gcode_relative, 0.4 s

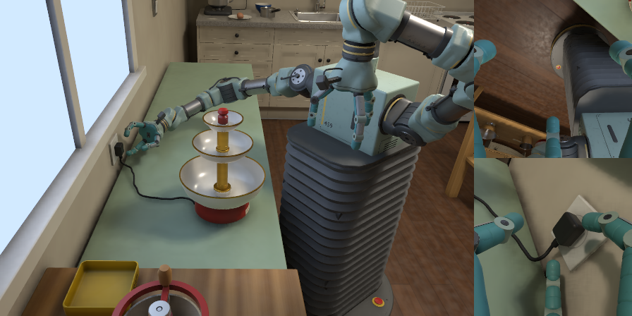R 609 -468 85, 87 50 -1, 50 -87 4, 68, tips 0 -42 146, 37 21 146, -36 21 147. L 413 238 381, 0 0 -100, 48 -88 0, 124, tips 0 70 146, 61 -35 147, -61 -35 146. Base. Camera 1057 697 733, -53 -68 -50, -80 60 3

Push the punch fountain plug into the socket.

T1 G91 G1 X-60.2 Y9.8 Z45.6 A0.0 B0.0 C0.0 S70.1
T1 M100 (middle) -1.0 0.7 0.1
T2 G91 G1 X-0.3 Y-0.1 Z0.1 A0.0 B0.0 C0.0 S124.4
